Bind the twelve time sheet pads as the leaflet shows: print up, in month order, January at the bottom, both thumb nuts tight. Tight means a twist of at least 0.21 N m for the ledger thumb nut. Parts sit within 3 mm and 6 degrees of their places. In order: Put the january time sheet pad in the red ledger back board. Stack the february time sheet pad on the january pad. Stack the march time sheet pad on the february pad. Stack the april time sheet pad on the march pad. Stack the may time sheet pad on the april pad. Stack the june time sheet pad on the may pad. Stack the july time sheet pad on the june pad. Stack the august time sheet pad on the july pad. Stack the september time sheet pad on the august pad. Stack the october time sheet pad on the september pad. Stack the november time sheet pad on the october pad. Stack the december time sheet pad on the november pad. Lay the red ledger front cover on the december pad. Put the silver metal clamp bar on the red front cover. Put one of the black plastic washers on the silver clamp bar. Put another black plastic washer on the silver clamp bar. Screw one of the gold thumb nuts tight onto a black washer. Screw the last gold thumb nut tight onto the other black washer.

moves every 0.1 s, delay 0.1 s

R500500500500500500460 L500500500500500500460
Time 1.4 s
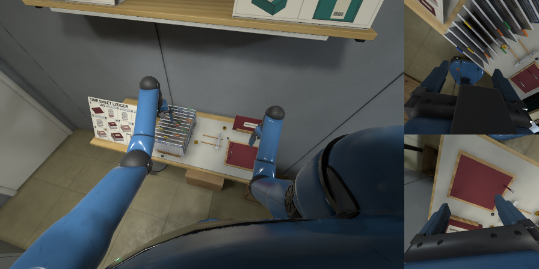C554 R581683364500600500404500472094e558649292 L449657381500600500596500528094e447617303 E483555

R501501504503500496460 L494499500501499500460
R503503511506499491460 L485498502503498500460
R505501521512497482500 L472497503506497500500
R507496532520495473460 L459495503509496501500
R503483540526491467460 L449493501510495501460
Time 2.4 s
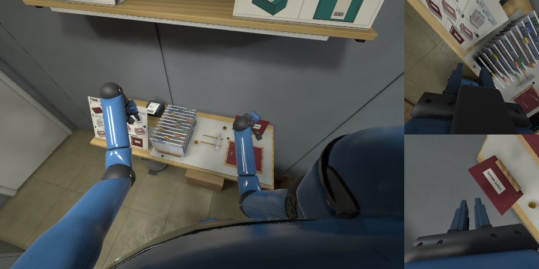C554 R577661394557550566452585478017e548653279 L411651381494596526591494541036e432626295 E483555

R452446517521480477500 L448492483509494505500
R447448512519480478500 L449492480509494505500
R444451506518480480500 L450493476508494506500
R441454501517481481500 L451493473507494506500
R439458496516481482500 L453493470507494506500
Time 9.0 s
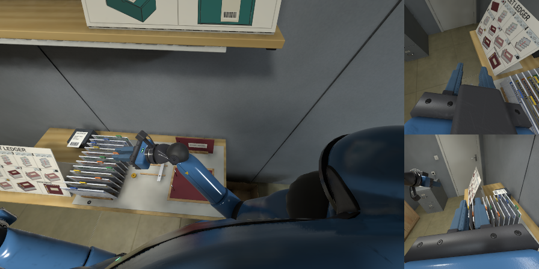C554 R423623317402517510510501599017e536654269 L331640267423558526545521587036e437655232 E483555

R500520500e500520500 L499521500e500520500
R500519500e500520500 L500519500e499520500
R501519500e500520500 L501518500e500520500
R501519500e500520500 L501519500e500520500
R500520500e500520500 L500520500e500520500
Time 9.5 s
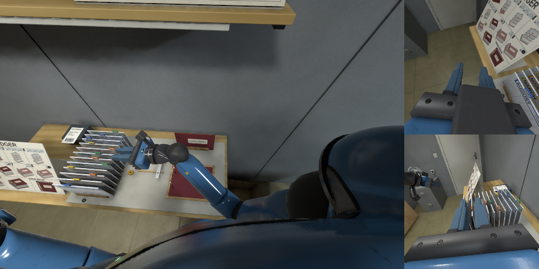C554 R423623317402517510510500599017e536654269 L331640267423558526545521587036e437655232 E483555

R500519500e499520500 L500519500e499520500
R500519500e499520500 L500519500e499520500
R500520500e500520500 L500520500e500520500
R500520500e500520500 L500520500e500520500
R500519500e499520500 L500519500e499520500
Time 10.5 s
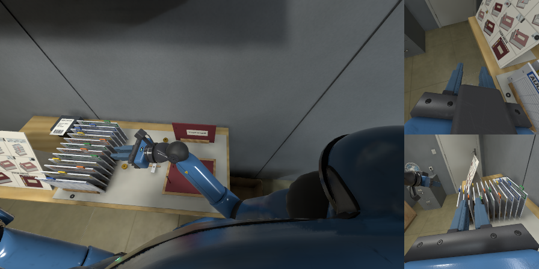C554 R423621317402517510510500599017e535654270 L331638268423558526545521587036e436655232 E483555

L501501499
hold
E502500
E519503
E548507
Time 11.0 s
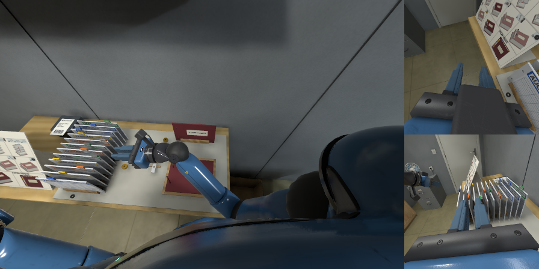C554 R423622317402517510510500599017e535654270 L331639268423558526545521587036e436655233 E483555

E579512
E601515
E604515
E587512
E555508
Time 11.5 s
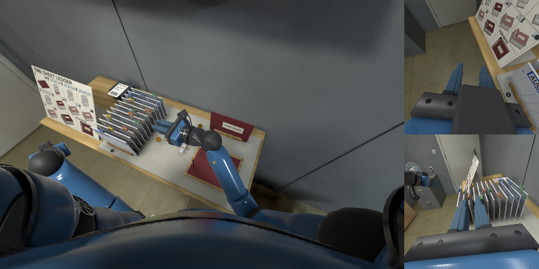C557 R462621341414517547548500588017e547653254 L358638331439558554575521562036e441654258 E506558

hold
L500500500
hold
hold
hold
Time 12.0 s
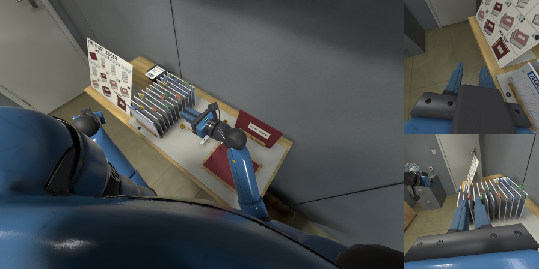C559 R483620346424517563564500577017e550652245 L379637357450558565586521547036e447653270 E517560

hold
R494504504
R486510510
R477517518
R470522525
R466525528
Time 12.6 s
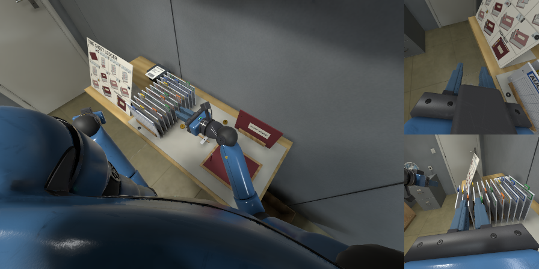C559 R476626353424517563564501577017e548651248 L379637357450558565586521547036e446653270 E517560

R465527528
R468525525
R474521521
R481520515500500499500
R487520511
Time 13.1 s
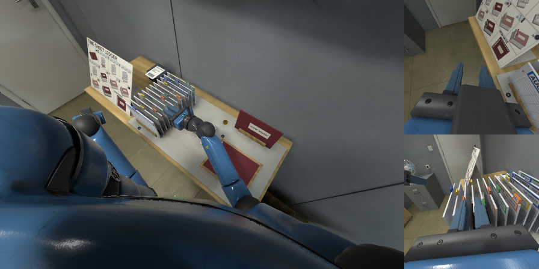C559 R459639366424517563564500577017e540647260 L379637357450558565586521547036e447653270 E517560

R491521507
R493521506
R495519505
R496515504
R498508502
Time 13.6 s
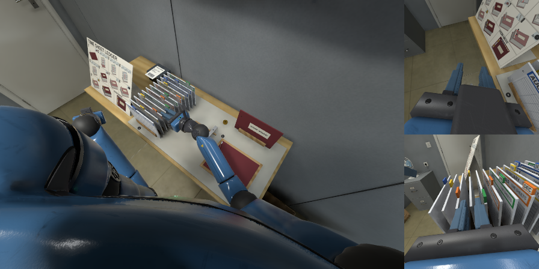C559 R455650370424518563564500577017e537645263 L379637357450558565586521547036e447653270 E517560

hold
hold
R500500499500500500483
hold
R500500500
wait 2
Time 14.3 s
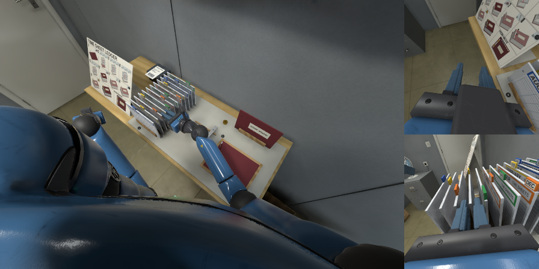C559 R454651370424518563564500577007e537645264 L379637357450558565586521547036e447653270 E517560

hold
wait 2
R501490499
R503479498
R506467495
R510460491501500501500
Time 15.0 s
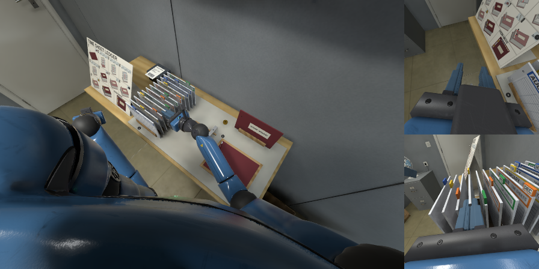C559 R455647370424518563564500577004e537645263 L379637357450558565586521547036e447653269 E517560

R520463484
R530472476
R540479467
R547482462
R551483459
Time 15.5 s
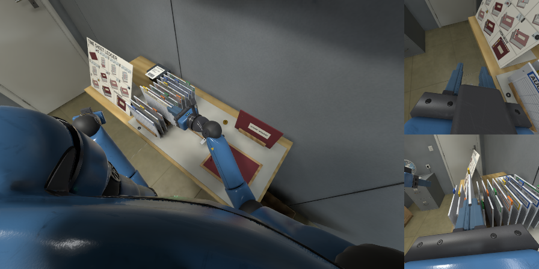C559 R468630359424518563564500577004e544649255 L379637357450558565586521547036e447653269 E517560

R552483458
R549484460
R544487464499499502500
R541493470494500505500
R541498475488501508500
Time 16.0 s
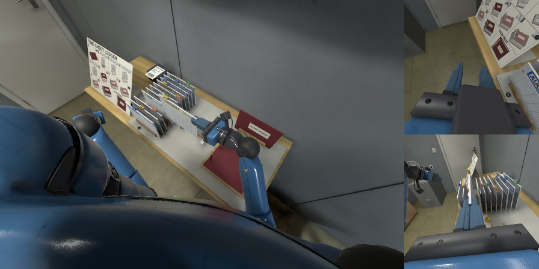C559 R495622337424518562564501577004e554654234 L379637357450558565586521547036e447653270 E517560

R542504479481502513500
R544509482476503517500
R545512483473503519500
R546513483471503520500
R547512483471504520500
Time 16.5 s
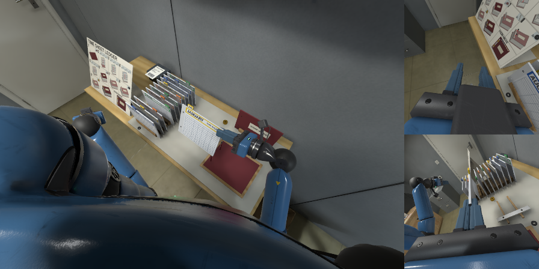C559 R519625325421521558560545566004e554653223 L379637357450558565586521547036e447653270 E517560

R547512483471504520500
R546512483471503520500
R546511483471503520500
R544511484472503519500
R541511485474503518500
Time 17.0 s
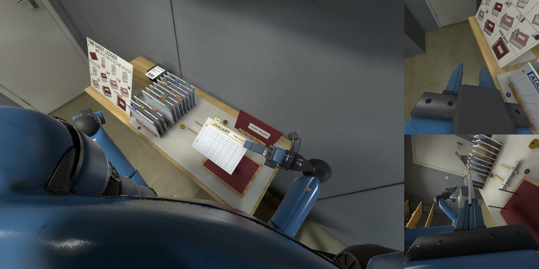C559 R544631315417520552537590524004e552654225 L379637357450558565586521547036e447653270 E517560

R533515488479502514500
R525520491485501510500
R515525495491501507500
R507526498496501504500
R502523499
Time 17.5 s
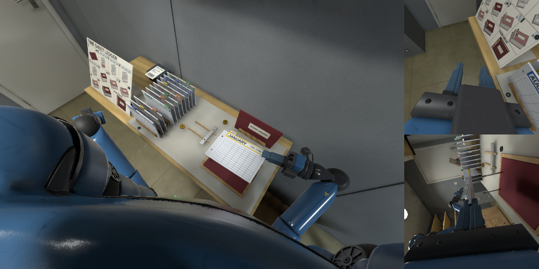C559 R560641309414518548515598491004e554654229 L379637357450558565586521547036e446653270 E517560

R500518500499500501500
R500510500
hold
hold
hold
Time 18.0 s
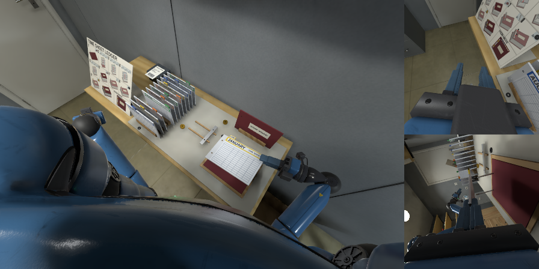C559 R561649308414517548514598489004e553654228 L379637357450558565586521547036e447653270 E517560

hold
R500502500
R500505500
R500506499
R500505499
R500505500
R500505500
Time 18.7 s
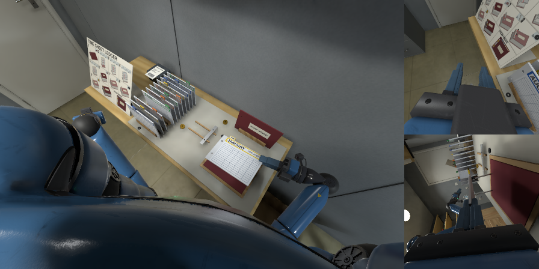C559 R561652308414516548513599489004e553654227 L379637357450558565586521547036e447653270 E517560

hold
hold
hold
R500507500
R500515500
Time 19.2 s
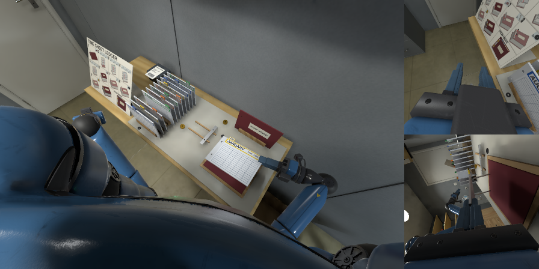C559 R561653308414517548514598489004e553654227 L379637357450558565586521547036e447653270 E517560

R500521500
R500524500
R500526499500500500500
R500525499
R500521500
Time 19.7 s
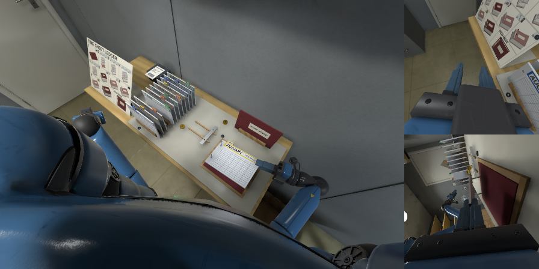C559 R561665308414517548513598489004e552654227 L379637357450558565586521547036e447653270 E517560

R500515500
R500508500
hold
hold
hold
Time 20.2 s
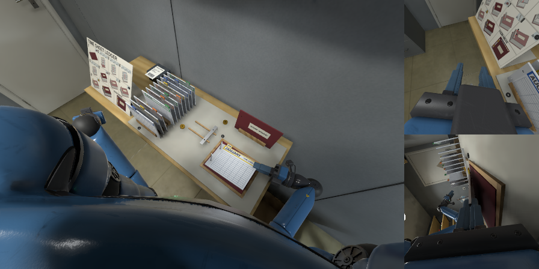C559 R561672308414518548514598489004e552654227 L379637357450558565586521547036e447653270 E517560

hold
hold
R500498500
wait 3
R500500499500500500540
R500500499500500500540
R500500500500500500540
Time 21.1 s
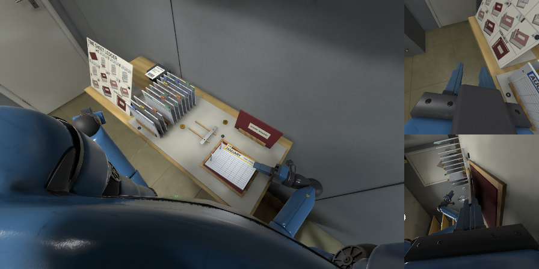C559 R561672308414518548514598489004e552654227 L379637357450558565586521547036e447653270 E517560

R500499500500500500540
R500499500500500500540
R500500500500500501538
R500500500
R500499500500500500500
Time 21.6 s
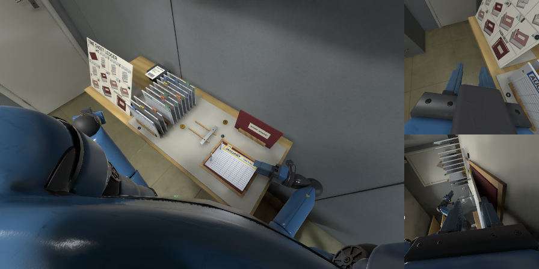C559 R561672308414518548514598489044e552654227 L379637357450558565586521547036e447653270 E517560

hold
hold
R504499497500502500500
R511498492500505500500
R515498489500506500500
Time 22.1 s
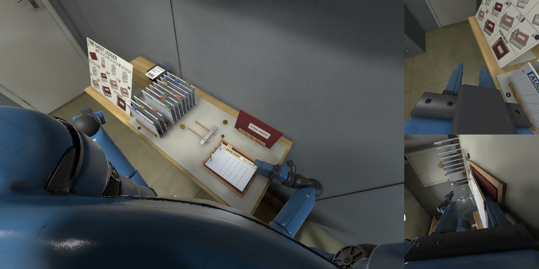C559 R561671308415518549514598488056e552654227 L379637357450558565586521547036e447653270 E517560

R515498489500506500500
R511498493500505500500
R505499497
hold
hold
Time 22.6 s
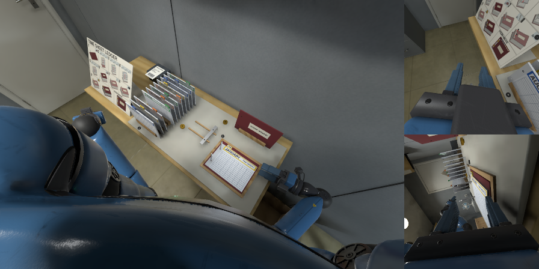C559 R568671304420518557513598487056e549653226 L379637357450558565586521547036e447653270 E517560

R500493500500500500461
R500485501
R501478502
R502471503
R502459505
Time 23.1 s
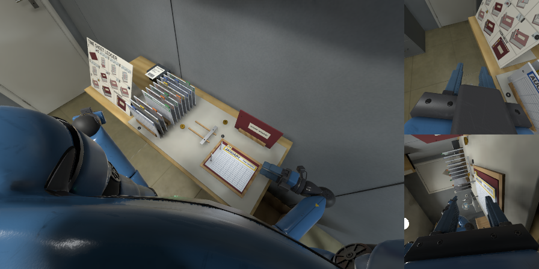C559 R568665304420518557513598487056e549653226 L379637357450558565586521547036e447653270 E517560

R500449509502499499500
R489451519507498495500
R476458529512498492500
R465471537517497489500
R458482541520497486500
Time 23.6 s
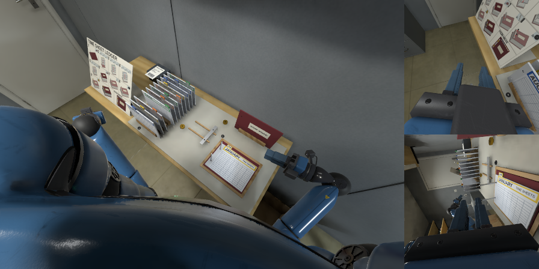C559 R563641313420519557521598496017e554654229 L379637357450558565586521547036e446653270 E517560

R453488545522497485500
R451490547523496484500
R450490547523496484500
R451490548523497484500
R450491548523497484500
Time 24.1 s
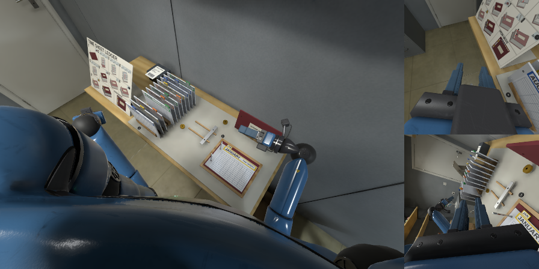C559 R538633337421519558546581535017e557654235 L379637357450558565586521547036e447653270 E517560

R450491548523497483500
R450490547523497483500
R450490547523497484500
R451491547522497484500
R453492545521497484500
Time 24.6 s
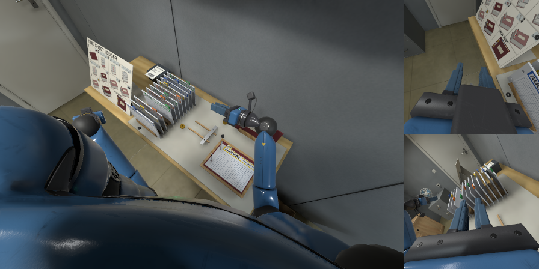C559 R511628364423518561562542566017e556650255 L379637357450558565586521547036e447653270 E517560

R457495541519497486500
R461501536516498488500
R465512532512499491500
R468523528508499494500
R474529522
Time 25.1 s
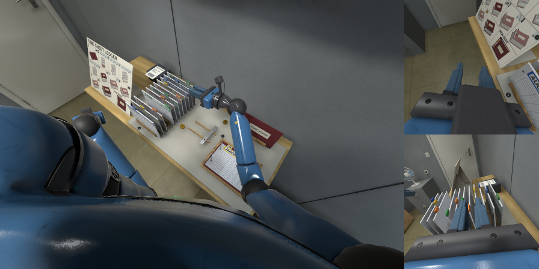C559 R489627385424517562564504577017e547642274 L379637357450558565586521547036e447653270 E517560

R480530516
R486528511
R490525508
R493523506
R494523505
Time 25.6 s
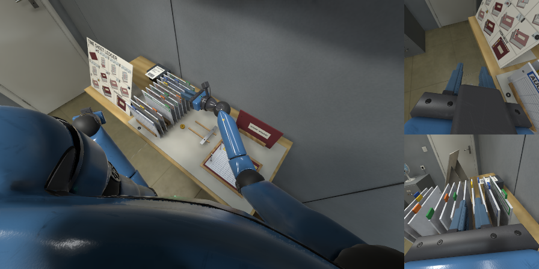C559 R478642394424517562563500577017e542637280 L379637357450558565586521547036e447653270 E517560

R494520505
R495515504
R497508502
hold
hold
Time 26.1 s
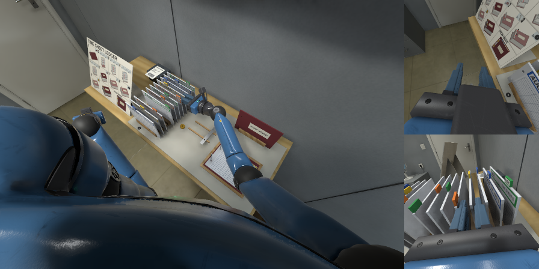C559 R475651396424517563563500577017e541635283 L379637357450558565586521547036e447653269 E517560

R501500499
hold
R500500500
R500500500500500500483
hold
hold
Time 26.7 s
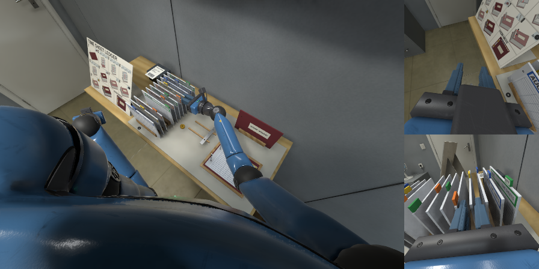C559 R475651396424517563564500577017e541635283 L379637357450558565586521547036e447653270 E517560

R500499500
hold
hold
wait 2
R501490499
R503479497
